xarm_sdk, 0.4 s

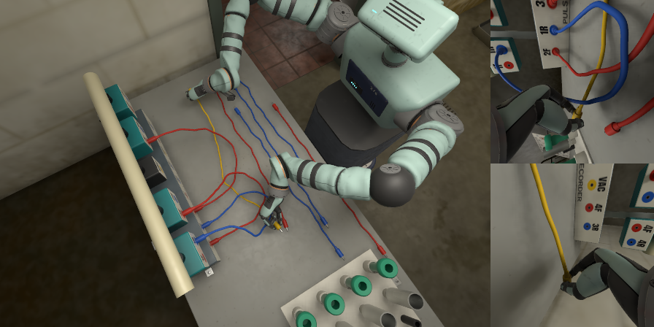R 629 -368 61, 7 -72 -69, 100 9 1, 2, tips 13 29 104, 13 50 105, 6 38 53. L 613 221 60, -7 71 -70, -99 -10 0, 2, tips 13 -29 104, 13 -50 105, 5 -38 53. Base. Camera 734 260 912, -15 -30 -94, -87 50 -2
right.set_servo_cartesian([629.1, -368.4, 60.9, 179.6, 46.1, 94.7])
right.set_gripper_position(22)
right.move_thumb(13.0, 29.3, 103.9)
right.move_index(13.1, 50.4, 105.1)
right.move_middle(5.8, 37.5, 53.0)
left.set_servo_cartesian([612.9, 221.0, 59.6, -179.7, 45.5, -83.9])
left.set_gripper_position(23)
left.move_thumb(12.6, -29.1, 104.2)
left.move_index(13.1, -50.0, 105.2)
left.move_middle(5.4, -37.8, 53.1)
base.move(0.0, 0.0, 0.0)

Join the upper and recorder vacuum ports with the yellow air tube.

right.set_servo_cartesian([541.8, -354.9, 85.9, 180.3, 45.9, 95.9])
right.set_gripper_position(5)
right.move_thumb(15.9, 51.6, 95.0)
right.move_index(17.6, 28.4, 94.5)
right.move_middle(5.8, 37.5, 52.9)
left.set_servo_cartesian([538.1, 207.1, 85.3, -179.9, 45.5, -84.9])
left.set_gripper_position(2)
left.move_thumb(15.5, -53.2, 93.6)
left.move_index(17.9, -26.4, 93.9)
left.move_middle(5.4, -37.8, 52.9)
base.move(-0.2, 0.0, 0.0)
